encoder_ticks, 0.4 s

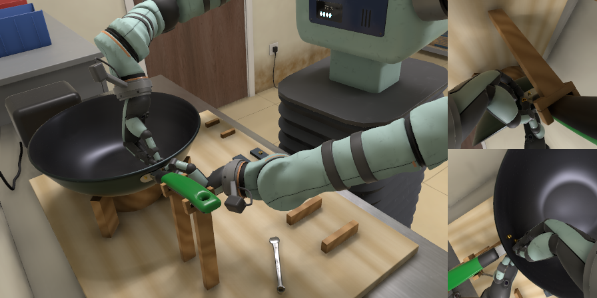R joints 72 36 -56 76 107 -83 153, 577 -18 1018, 1 89 -46, 26 -45 -86, 0, tips 11 40 103, 18 41 105, 3 40 104. L joints 71 43 -91 84 -110 -21 28, 578 -2 1005, 49 -75 44, -9 46 88, 6, tips 15 -26 90, 15 -53 92, 5 -36 62. Torso joints 300. Base. Camera 832 484 1397, -52 -65 -56, -75 66 -7
2866,2458,1413,2910,3268,1106,3783,0,11,40,103,18,41,105,3,40,104,2857,2543,1010,3005,795,1806,2372,6,15,-26,90,15,-53,92,5,-36,62,300,0,0,2048

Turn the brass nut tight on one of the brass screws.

2866,2455,1411,2907,3266,1107,3783,0,14,51,98,16,32,101,4,38,103,2856,2541,1010,3003,795,1806,2369,0,15,-29,90,16,-45,92,5,-37,62,300,0,0,2048
